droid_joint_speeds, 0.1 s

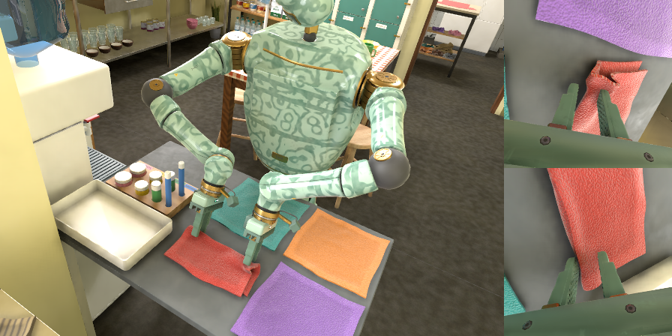R joints 84 23 -109 102 67 -82 29, 506 -74 31, 43 0 -91, 91 -1 42, 26. L joints 93 23 -120 104 -155 73 -10, 507 100 28, 43 1 -90, 90 0 43, 26. Torso joints 279. Base. Camera 1133 364 816, -74 -35 -58, -49 86 11

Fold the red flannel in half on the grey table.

[0.03, 0.01, 0.00, 0.07, 0.09, -0.06, 0.03, 0.76, 0.02, 0.03, 0.01, 0.03, 0.07, 0.00, -0.03, 0.76, 0.000, 0.000, 0.000, 0.00]
